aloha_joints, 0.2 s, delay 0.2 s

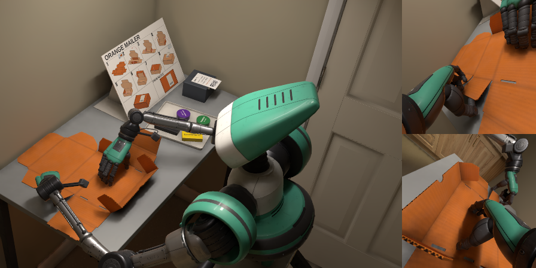R joints 64 24 -49 76 81 -78 -55, 562 -41 816, 2 2 -100, 0 100 2, 89, tips 15 -5 125, 21 98 125, 4 100 125, -12 99 122, -28 99 105. L joints 55 28 -30 72 64 -61 -29, 671 162 817, 12 -14 -98, -72 66 -18, 27, tips 17 -18 106, 16 -76 107, 6 -44 74, -10 -40 66, -21 -39 60. Torso joints 193. Base. Camera -243 1056 2158, 32 -70 -64, -86 -50 12
[0.965, 0.489, -0.528, 1.264, 1.110, -1.062, -0.502, 0.28, 0.017, -0.018, 0.106, 0.016, -0.076, 0.107, 0.006, -0.044, 0.074, -0.010, -0.040, 0.066, -0.021, -0.039, 0.060, 1.125, 0.417, -0.855, 1.327, 1.420, -1.369, -0.951, 0.92, 0.015, -0.005, 0.125, 0.021, 0.098, 0.125, 0.004, 0.100, 0.125, -0.012, 0.099, 0.122, -0.028, 0.099, 0.105, 0.193, 0.000, 0.000, 0.000]

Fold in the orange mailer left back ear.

[0.954, 0.441, -0.471, 1.278, 1.265, -1.033, -0.690, 0.29, 0.017, -0.018, 0.106, 0.016, -0.076, 0.107, 0.006, -0.043, 0.075, -0.010, -0.041, 0.066, -0.021, -0.039, 0.060, 1.115, 0.407, -0.865, 1.294, 1.415, -1.361, -0.971, 0.77, 0.015, 0.000, 0.125, 0.021, 0.098, 0.125, 0.003, 0.103, 0.126, -0.012, 0.099, 0.122, -0.027, 0.099, 0.106, 0.192, 0.000, 0.000, -0.001]
